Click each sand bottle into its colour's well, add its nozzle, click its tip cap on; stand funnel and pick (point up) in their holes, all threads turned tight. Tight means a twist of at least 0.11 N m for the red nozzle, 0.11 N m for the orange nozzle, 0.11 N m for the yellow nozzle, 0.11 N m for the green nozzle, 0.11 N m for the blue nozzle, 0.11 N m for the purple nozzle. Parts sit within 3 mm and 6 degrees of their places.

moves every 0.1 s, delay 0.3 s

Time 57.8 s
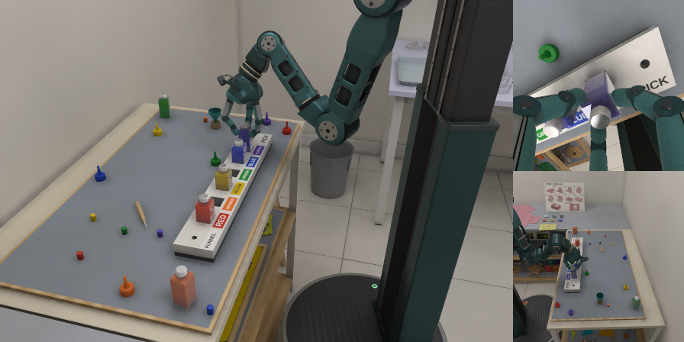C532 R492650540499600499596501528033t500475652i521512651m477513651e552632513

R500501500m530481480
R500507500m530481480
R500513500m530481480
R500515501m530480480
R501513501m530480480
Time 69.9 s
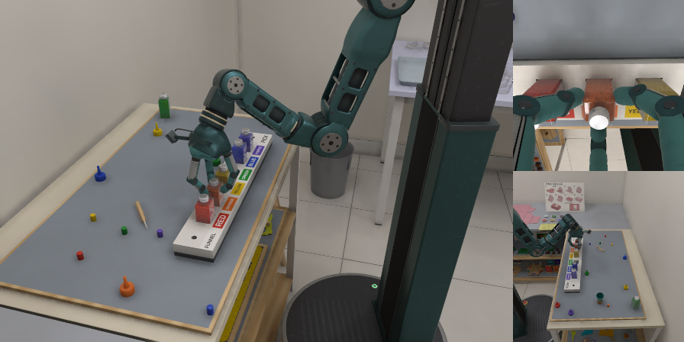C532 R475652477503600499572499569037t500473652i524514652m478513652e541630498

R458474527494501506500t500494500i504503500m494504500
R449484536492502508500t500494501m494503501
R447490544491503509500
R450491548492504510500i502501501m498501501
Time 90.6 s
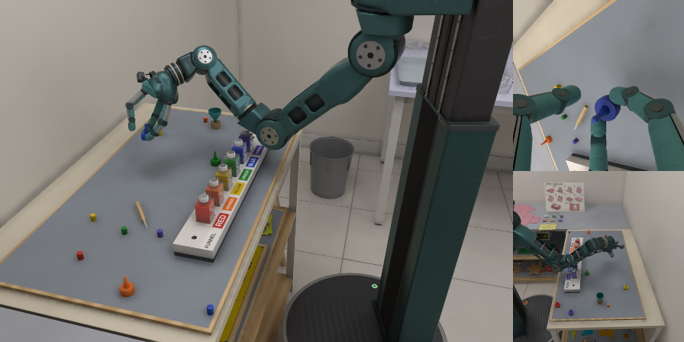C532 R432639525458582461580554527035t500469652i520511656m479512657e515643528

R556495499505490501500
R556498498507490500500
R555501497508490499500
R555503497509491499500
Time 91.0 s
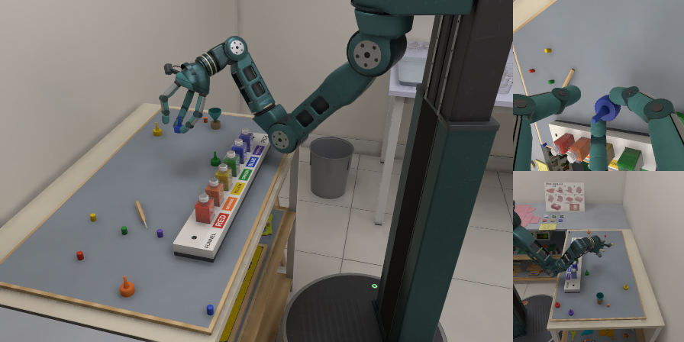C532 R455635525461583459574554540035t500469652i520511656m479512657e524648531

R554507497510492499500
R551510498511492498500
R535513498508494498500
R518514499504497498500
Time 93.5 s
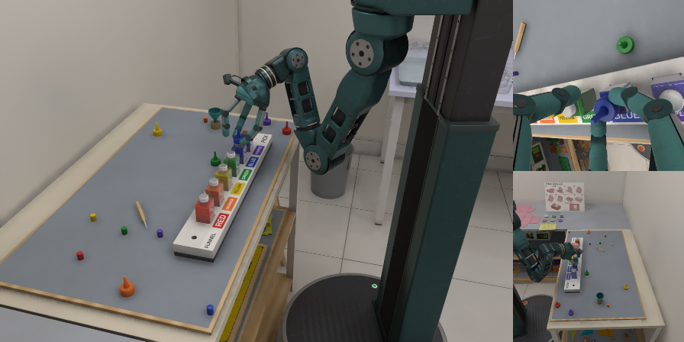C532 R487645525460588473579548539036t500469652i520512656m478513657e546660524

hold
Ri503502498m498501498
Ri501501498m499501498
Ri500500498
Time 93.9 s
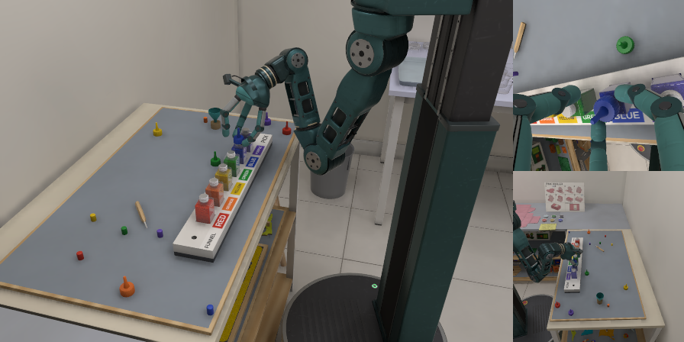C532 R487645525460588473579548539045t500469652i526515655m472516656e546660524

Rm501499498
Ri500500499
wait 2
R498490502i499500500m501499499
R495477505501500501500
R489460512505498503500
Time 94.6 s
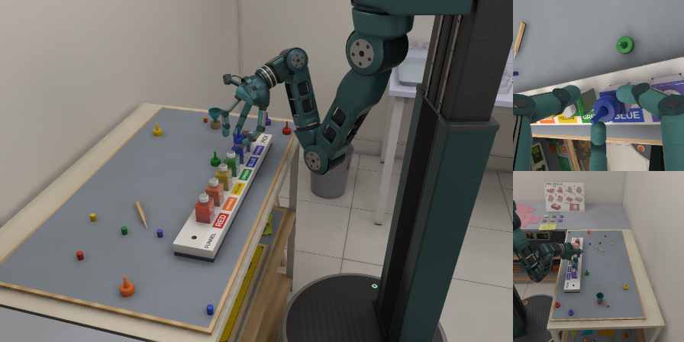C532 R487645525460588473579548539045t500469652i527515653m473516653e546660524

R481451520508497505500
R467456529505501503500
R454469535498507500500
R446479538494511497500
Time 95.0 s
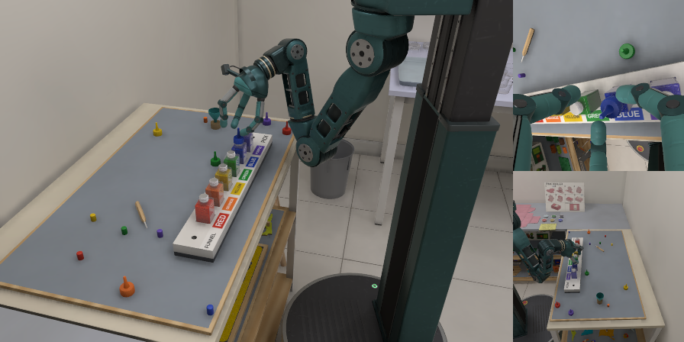C532 R484633528458588477577548542044t500469652i526515653m474515652e534651536

R444484540493512496500
R443488541493514495500
R443493541494515494500
R444498541497516492500
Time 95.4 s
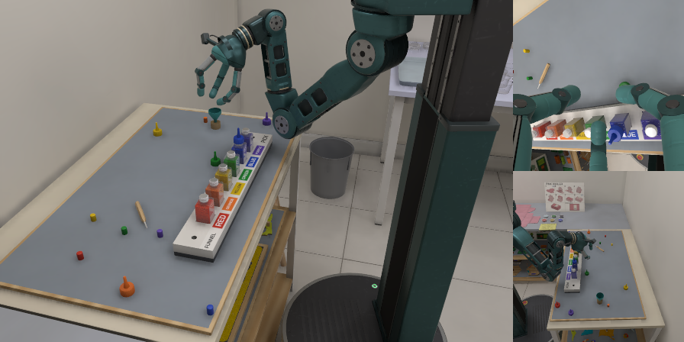C532 R465621543457588478581548534044t500469652i526515653m474515652e521638545

R445502540499517490500
R449507538501517488500
R454513536503516486500
R463520532506514485500
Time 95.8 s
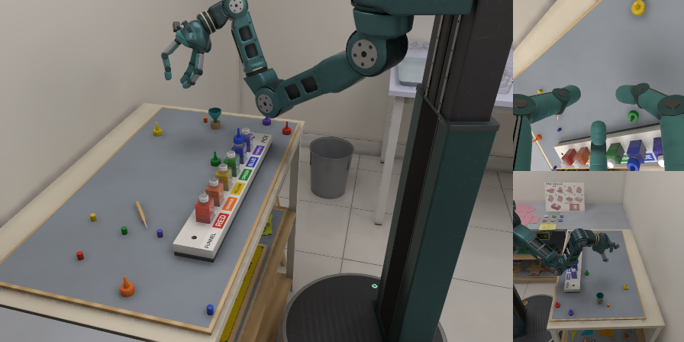C532 R442618559463591479591540513044t500469652i526515653m474515652e509623548

R470526528508512485500
R479539522510509485500
R487552518510507486500
R495564510507504491500
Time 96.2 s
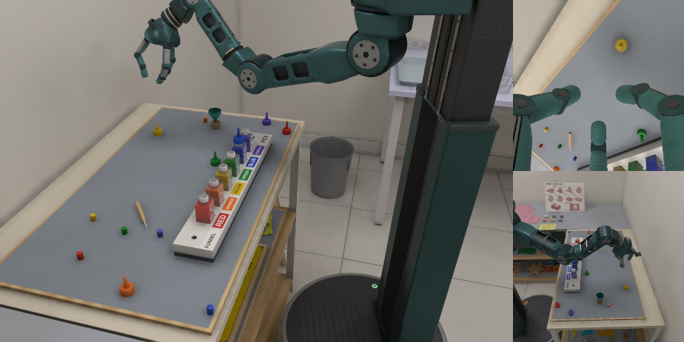C532 R425623574479597489598520494044t500469652i526515653m474515652e499606548

R500566504
R503556500
R502538500501500500500
R501519500
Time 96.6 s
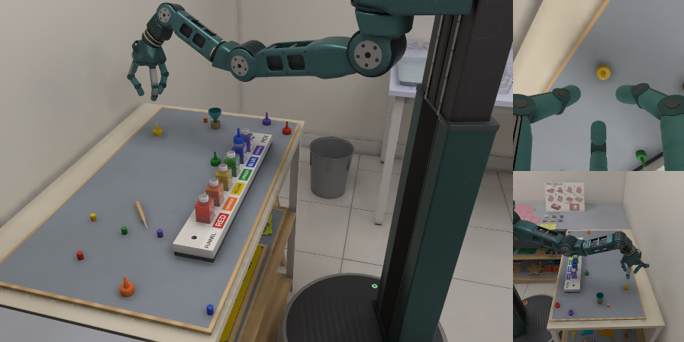C532 R421648580495600500599505488044t500469652i526515653m474515652e497606544

hold
hold
hold
R501503498t500501500i499499500
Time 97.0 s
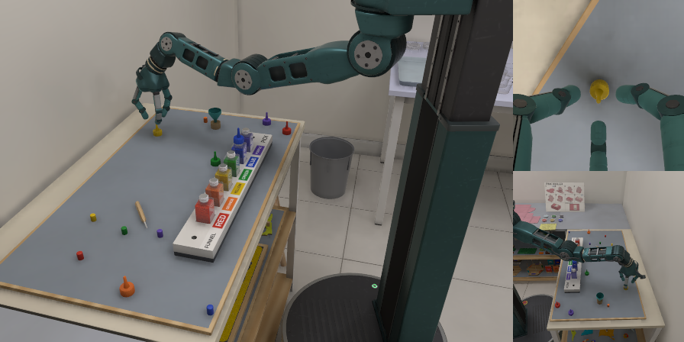C532 R422658580495600501599505488044t500469652i526515653m474515652e498611543

R501508496t500505499i493496498m506497499
R500520496t500502500i498499500m501499500
R500529499t500504499i495497499m505497499
R500527500t500510497i489493496m511493496
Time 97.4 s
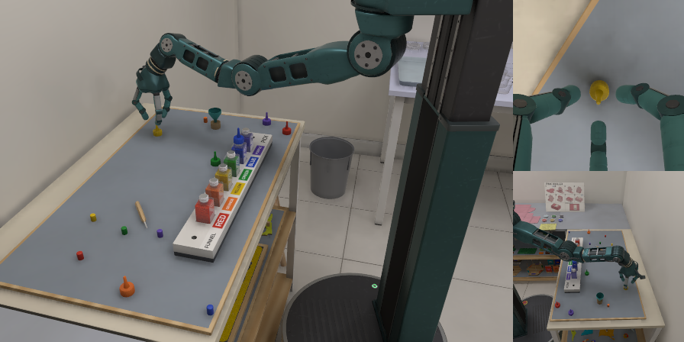C532 R422659579495600501599505488043t500470652i526515653m474515652e498612543

R500515500t500502499i497499499m502499499
R500505500t500497501i504502501m496502501
Ri508505503m493504503
Ri506503502
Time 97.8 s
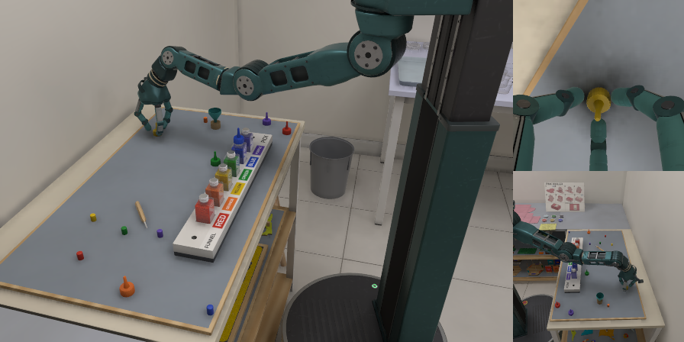C532 R422669579495600501599505488025t500478650i517510650m482510650e499614542

Ri502501501m499501501
Rt500502500i498499500m502499500
R500501500t500504500i496498500m504498500
Ri496497500
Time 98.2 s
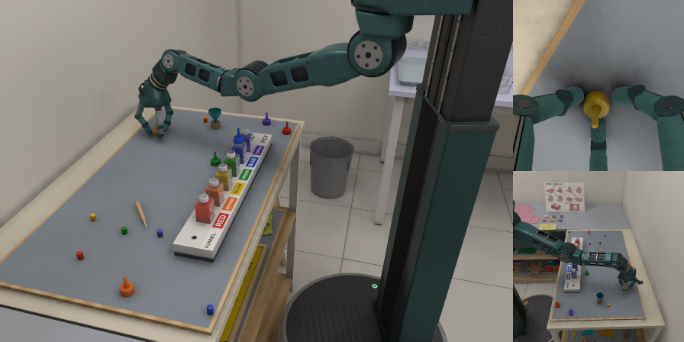C532 R422669579495600501599505488038t500473652i523514652m477514652e499614542

Rt500504500i495497500m504497500
R499502500t500504501i495497500m504497500
Rt500504501i495497500m504497500
R499500499t500502500i495497500m505497500
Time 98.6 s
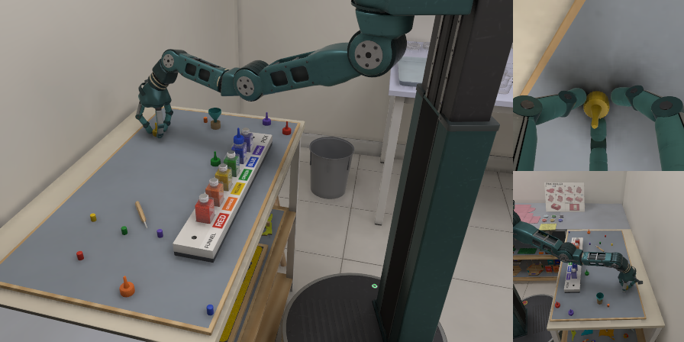C532 R422669579495600501599505488030t500477652i521512653m480512652e499614542

R499492499t500499499i494497499m500500499
R500483499t500505498i495497498m505497498
R500484500t500512495i489493493m512493493
Rt500515494i486492491m517490491
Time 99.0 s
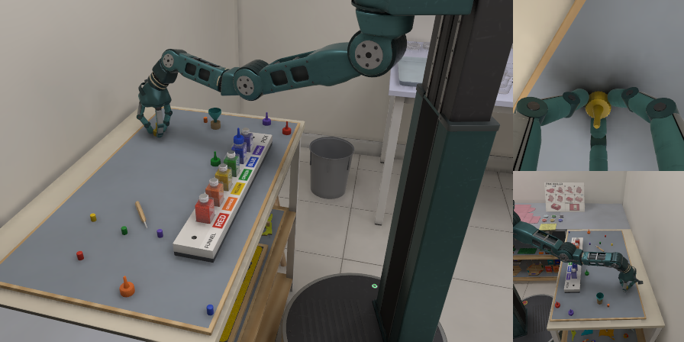C532 R422668579495600501599505488025t500478653i517510654m482510653e499614542

Rt500513495i486492492
hold
hold
R500496500e500497500
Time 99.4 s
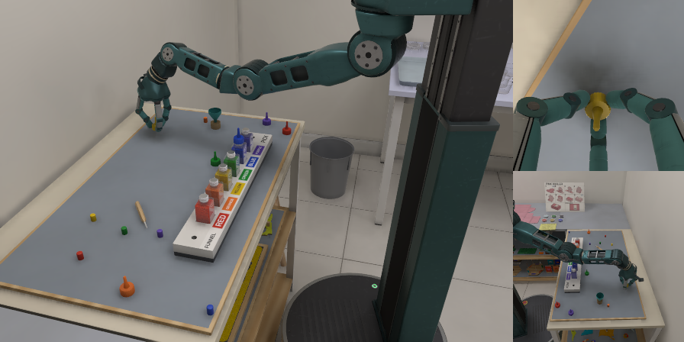C532 R422664579495600501599505488022t500481652i516509652m483510652e499614542

R500488500e500490500
R500479500e500484500
R500476500e500481500
R501480500e500482500
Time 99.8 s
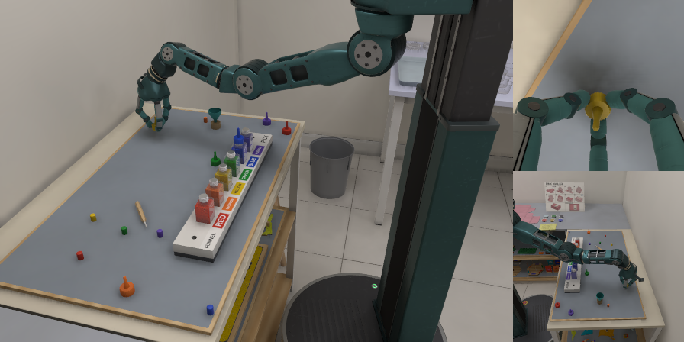C532 R422662579495600501599505488022t500481652i516509652m483510652e499612542

R500482500e501482499
R500483500e501482499
R500482500e500481499
R500482500e500481499
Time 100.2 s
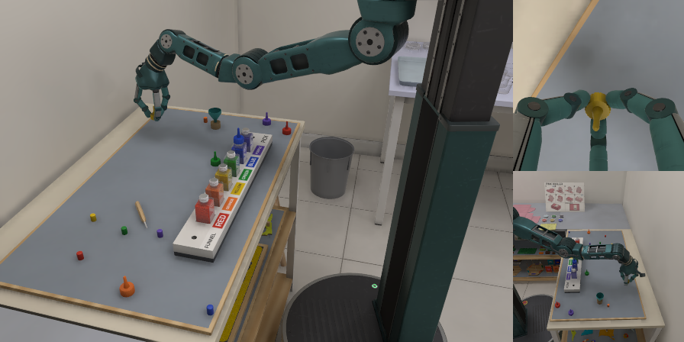C532 R422653579495600501599505488022t500481652i516509652m483510652e499604542

R500482500m515490492e500482499
R500482500m515490492e500483499
R500483500i487493494m515490492e501483499
R500484500m515489492e501483499
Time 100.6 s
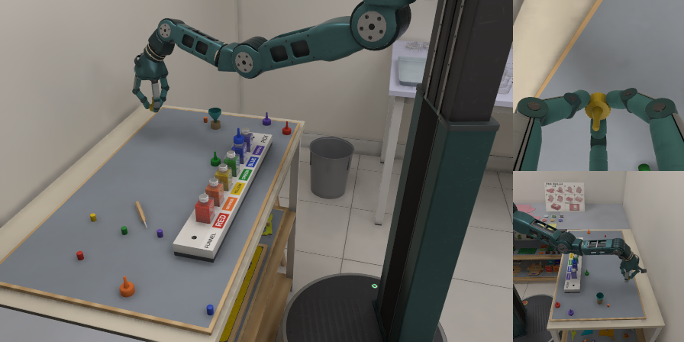C532 R422646579495600501599505488022t500481652i516509652m483510652e499597542

R500489500m515489492e501484499
Ri486493493m515489492e501490499
Ri486493493m515489492
Ri486493493m515489492
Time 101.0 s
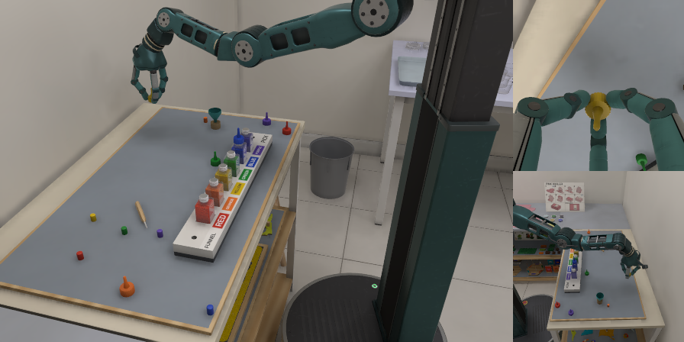C532 R422639579495600501599505488022t500481652i516509652m483510652e499590542

R500499500i486493493m515489492
Ri486493493m515489492
R500499496i486493493m515489492
R499500488500498500500i486493493m515489492
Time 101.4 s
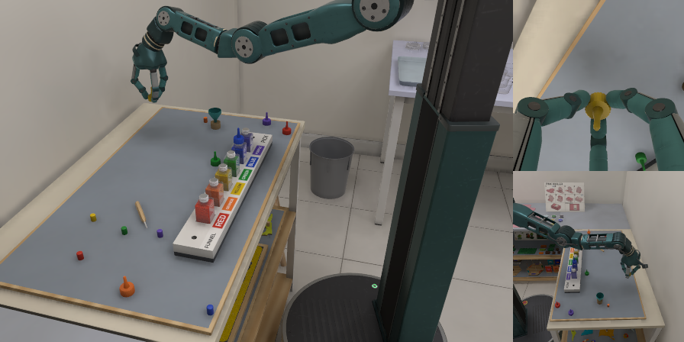C532 R422640579495600501599505488022t500481652i516509652m483510652e499589542

R498501475499495501500i486493493m515489492
R498502460498492501500i486493493m515489492
R501503449498489501500i486493493m515489492
R506502444498488501500i486493493m515489492
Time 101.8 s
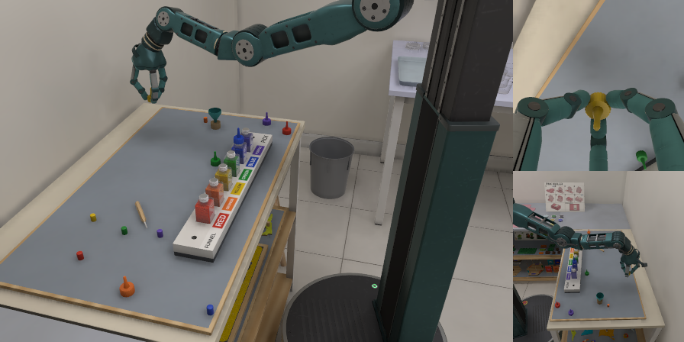C532 R422640574494600500599506491022t500481652i516509652m483510652e499592540

R511502444498488500500t499514494i484492492m517488491
R515502445498488500500t499515493i482491490m519487489
R519501447498488500500t499517492i480490489m521486487
R523501448499488500500i481490489m520486487
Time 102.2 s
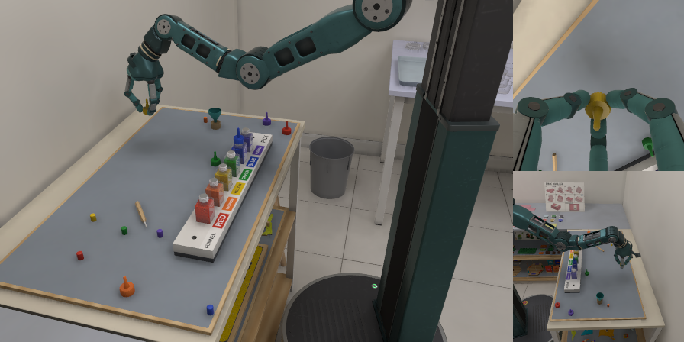C532 R424641552493600497600507506022t500481652i516509652m483510652e503605530

R526500450499488500500t499517492i481490489m520486487
R530500452499487499500t499517492i481490489m520486487
R534499455499488499500t499517492i481490489m520486488
R537499457500488500500t499517492i481490489m520486488
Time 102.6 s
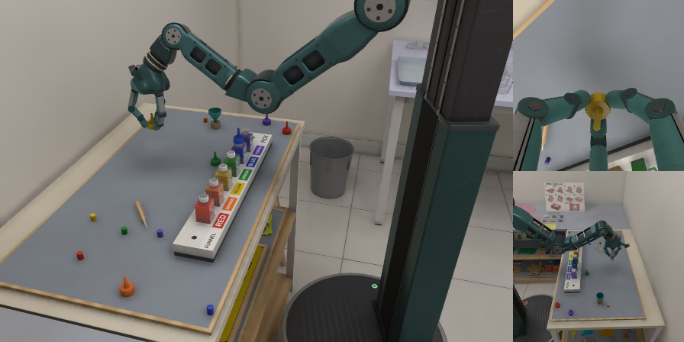C532 R434641528493600494596508525021t500481652i516509652m483510652e509616520

R540499460500488500500t499517492i481490489m520486488
R542499462501488499500t499517492i481490489m520486488
R545499465501488499500t499517492i481490489m520486488
R546499468501488499500t499517492i481490489m520486488
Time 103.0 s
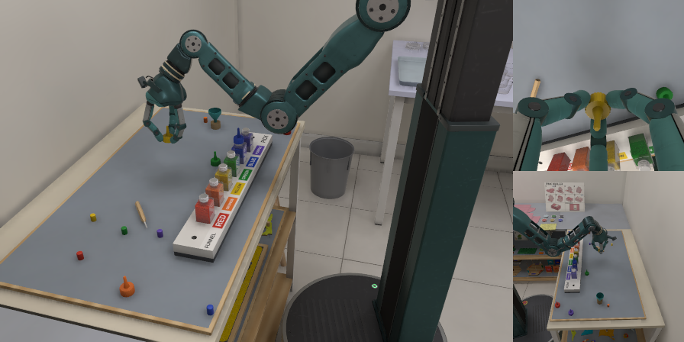C532 R448641512494600494591508540021t500481652i516509652m483510652e518625512

R548499471501489499500t499517492i481490489m520486488
R549498474502489499500t499517492i481490489m520485488
R544501480502490499500t499517492i481490489m520485488
R528507488501494499500t499517492i481490489m520485488
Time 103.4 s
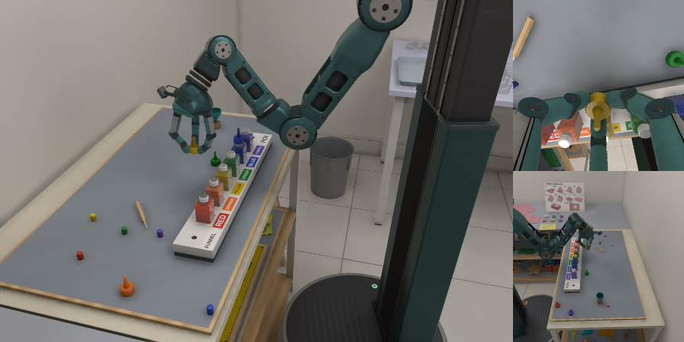C532 R467640499495600495583507555021t500481652i516509652m483510652e529632506

R513511495500497499500t499517492i481490489m520485487
Rt499515492i482491490m519486488
Rt499512495i487494494m514489492
R499500500t499512495i487494494m515488492
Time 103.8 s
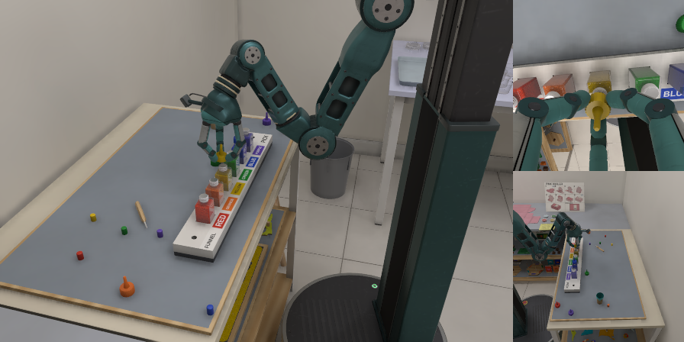C532 R480642493496600497578505563021t500481652i516509652m483510652e539636503

Rt499512495i487494494m515488491
R500501500t499512494i487494493m515488491
R499505500501500498500t499512495i487494494m515488491
R499508500502500497500t499512495i487494494m515488491
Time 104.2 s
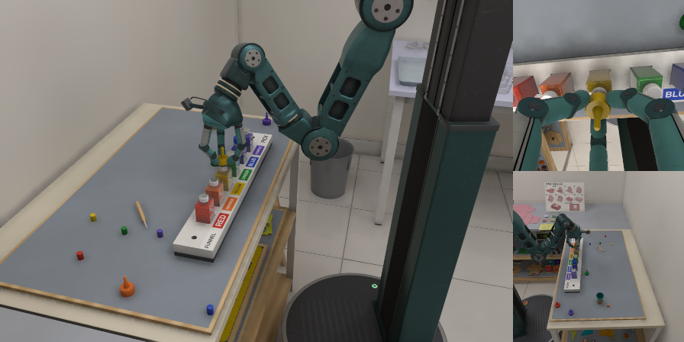C532 R480643493496600497577505563022t500481652i516509652m483510652e539636503

R499510500t499512495i487494494m515488491
R500509500t499512495i487494494m515488491
Rt499512495i487494494m515488491
R500502500t499513494i485493492m516487490
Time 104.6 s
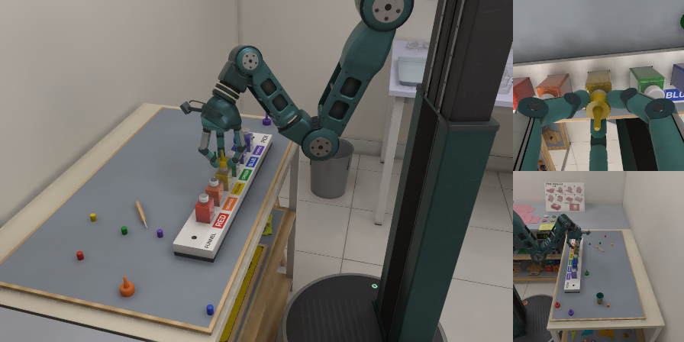C532 R480647493499600499578502563022t500481652i516509653m483510652e540636503

Rt499515493i483492491m517486489
Rt499516492i481491490m519485488
Rt499517492i480490489m520485487
Rt499517492i480491489m520485487
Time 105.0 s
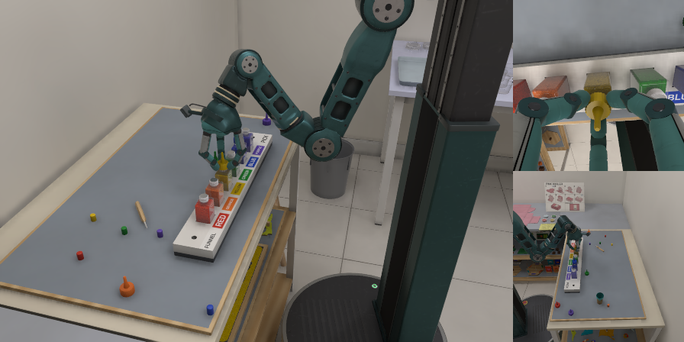C532 R480647493499600498578502563022t500481652i516509652m483510652e541637503

R500501500t499510495i488494494m512490493
R500500500t500502499i498499499m502498499
Rt500499500i501500500m499500500
Rt500499500i501501500m499501500
R499496499t500498500i501501500m499501500
R498486499500500501500t500498500i502501500m498501500
R491477495499500502500t500493500i507504500m494504500
R476474486497500503500t500492500i509505500m491505500
R461480475495499503500i507504500m494503500
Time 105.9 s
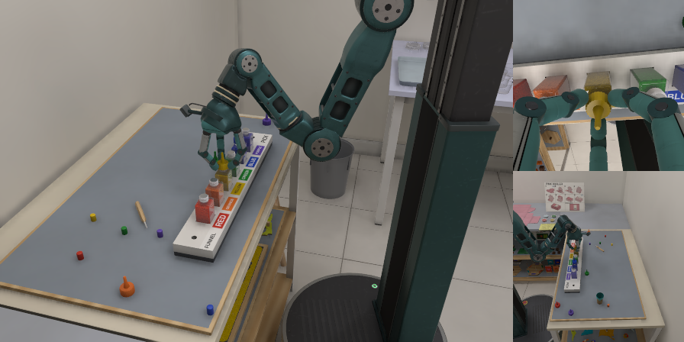C532 R479643493498600498578503563028t500477653i519511653m480512653e539636503

R452491464495498502500i503502500
R450502457496497501500
R452508452497496500500
R456511449498496500500
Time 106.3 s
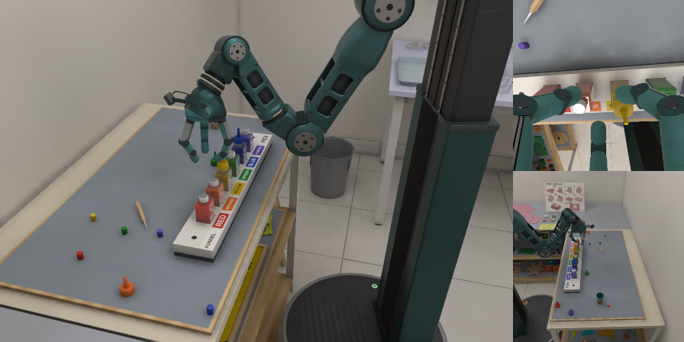C532 R466637484495600493577508564044t500470653i526515653m473515653e526630500

R460513446499496500500
R465515443499495500500
R470516440500495500500
R476517438501495501500
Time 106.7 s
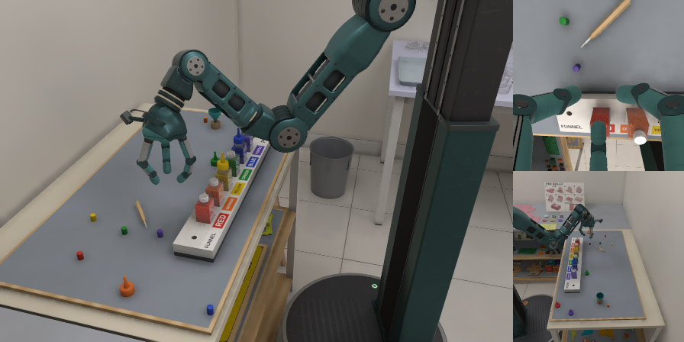C532 R447641463497599490573509568044t500470653i526515653m473515653e515623491

R482519436502494502500
R489520435502494502500
R496520435503494502500
R501520442503494502500
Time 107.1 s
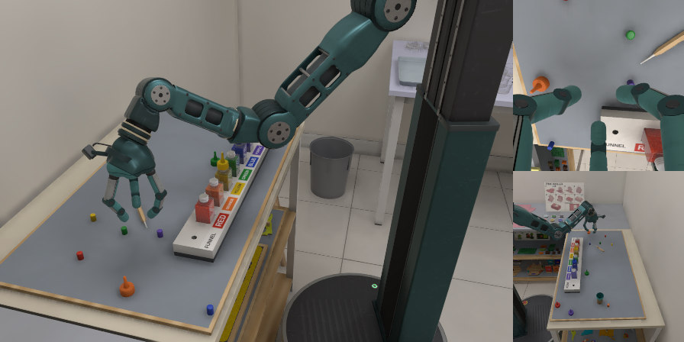C532 R437648438498600492568507573044t500470653i526515653m473515653e508613479

R504519461502495502500
R503516480501497502500
hold
hold
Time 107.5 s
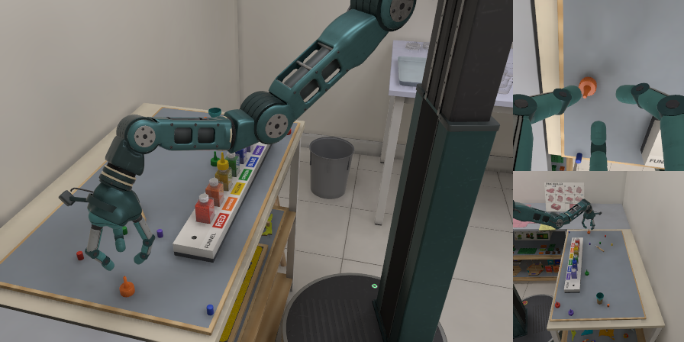C532 R436655415498600496561505579044t500470653i526515653m473515653e505603466

R500501501
hold
R500504500t500501500i498499500m501499500
R500514499t500506498i492496497m507496497
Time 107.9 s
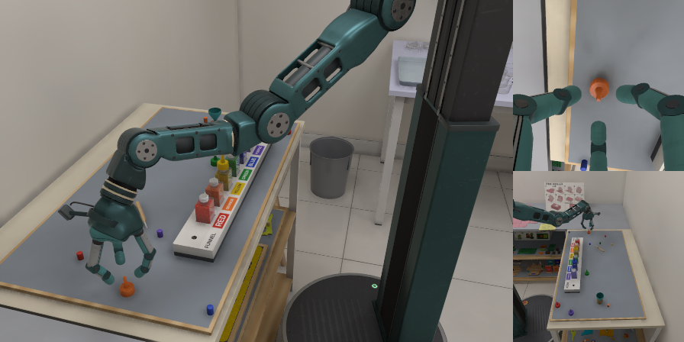C532 R437658414496600496561505579044t500470653i526515653m473515653e506603465

R500522500t500501500i499499500m501499500
R501524500t500506498i492496497m508495497
R500520500t500499501i502501501m498501501
R500515500m499501501
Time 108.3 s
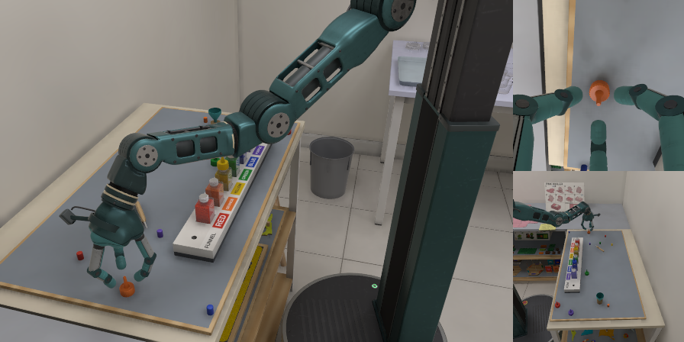C532 R437663413497600496560505579035t500473652i522513651m477513651e506602464

R500509500
hold
hold
hold
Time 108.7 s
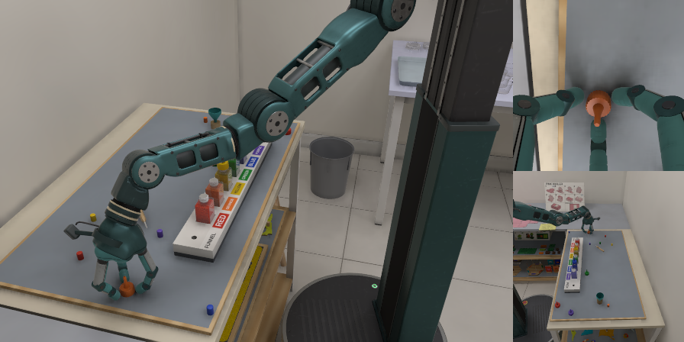C532 R437669413497600496561505579037t500473652i523513652m477513652e505601464

hold
R500502500t500502500i499500501m500500501
Rt500505500i496498500m503498500
Rt500505500
Rt500505500i495497500m504498500
Rt500505500i496497500m504498500
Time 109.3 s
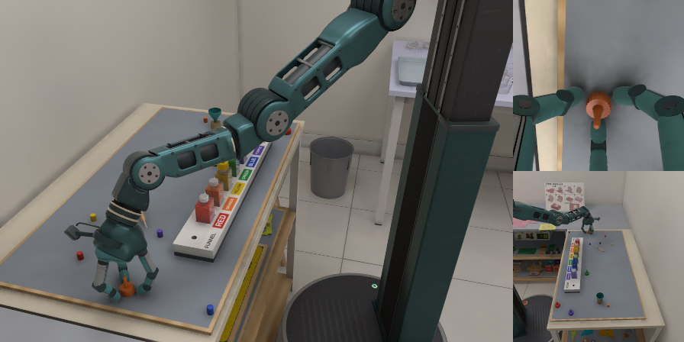C532 R437669413496600496561505579036t500475653i523513653m477513652e505601464

R499501500t500505500i496498500m504498500
R499492500t500505500i495497500m505497500
R499484500t500501500i499500500m505497500
R499485500t500503498i496498498m503498498
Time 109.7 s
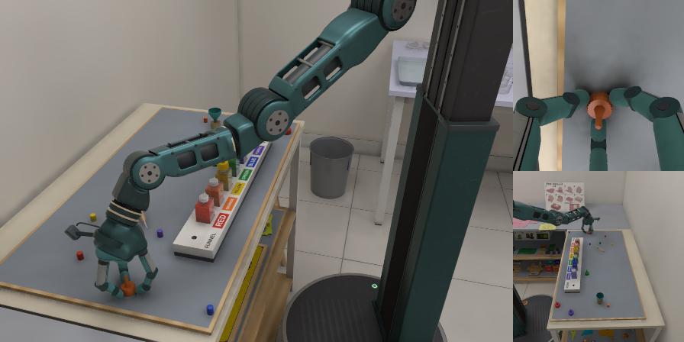C532 R437669413497600496560505579027t500481653i519511653m479512653e505601464

Rt500509495i488493493m511494494
R501499500t500513494i484490491m514492492
Rm514492493
Rt500511495
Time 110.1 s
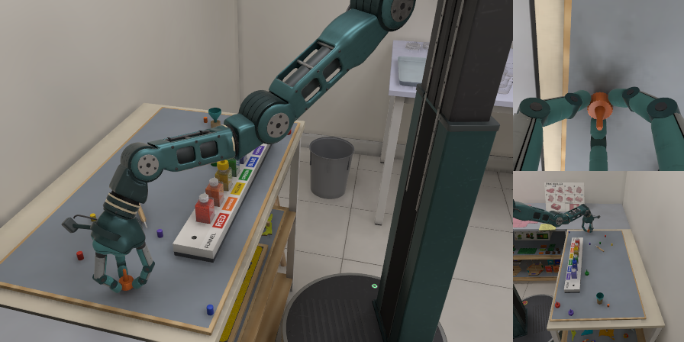C532 R437665414496600496561505579023t500483652i518510652m481511652e506603464

hold
R500498500
R500494500e499493500
R500488500e499486500
R500482500e500480500
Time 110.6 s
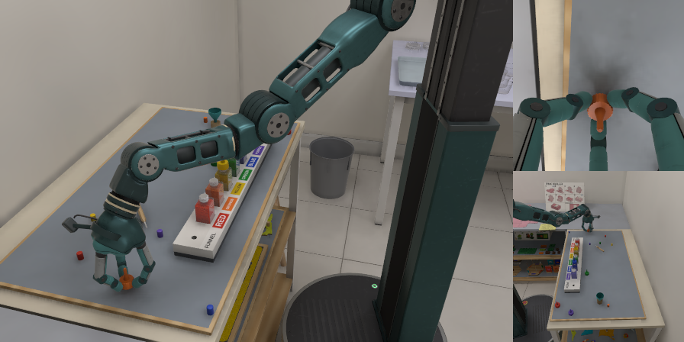C532 R437665413496600496561505579022t500483652i517510652m482511652e506603464

R500477501e500479500
R500472501e500478500
R500473501e500478500
R500476500e500478500
